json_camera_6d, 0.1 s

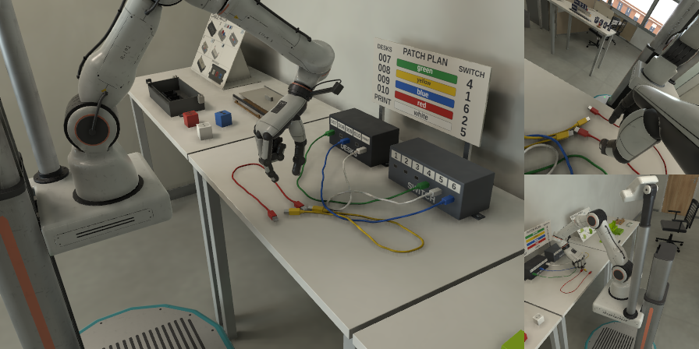R 59 -7 1248, 14 93 35, -89 27 -37, 23, tips 21 35 177, 22 97 178, 9 62 105, -14 57 94, -31 55 85. Base. Camera 663, -7 -88 -47
{"arm": {"position": [0.059, -0.007, 1.248], "rotation": [0.437, 0.264, -0.860, -0.889, 0.270, -0.369], "gripper": 0.023, "thumb": [0.021, 0.035, 0.177], "index": [0.022, 0.097, 0.178], "middle": [0.009, 0.062, 0.105], "ring": [-0.014, 0.057, 0.094], "little": [-0.031, 0.055, 0.085]}, "base": [0.000, 0.000, 0.000]}

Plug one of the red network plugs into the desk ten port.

{"arm": {"position": [0.067, 0.004, 1.241], "rotation": [0.421, 0.268, -0.866, -0.897, 0.263, -0.355], "gripper": 0.023, "thumb": [0.021, 0.035, 0.177], "index": [0.021, 0.098, 0.178], "middle": [0.009, 0.062, 0.105], "ring": [-0.014, 0.057, 0.094], "little": [-0.030, 0.055, 0.085]}, "base": [0.000, 0.000, 0.000]}
